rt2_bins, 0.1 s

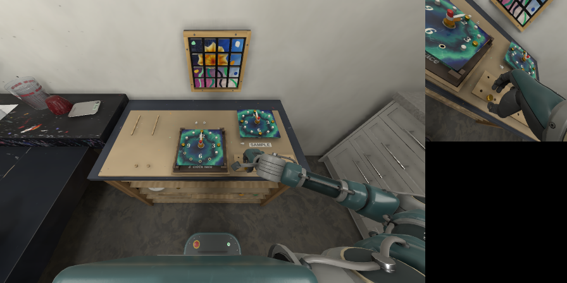R 419 -163 862, 0 1 -100, 100 1 0, 31, tips 15 23 124, 23 69 125, 6 70 125, -10 40 66, -22 39 60. Base. Head 0 54. Camera 125 -4 1454, 59 0 -81, 0 -100 0

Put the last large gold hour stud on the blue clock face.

0 128 128 123 127 127 127 178 128 130 128 128 128 128 128 127 128 128 128 128 128 128 128 128 128 128 128 128
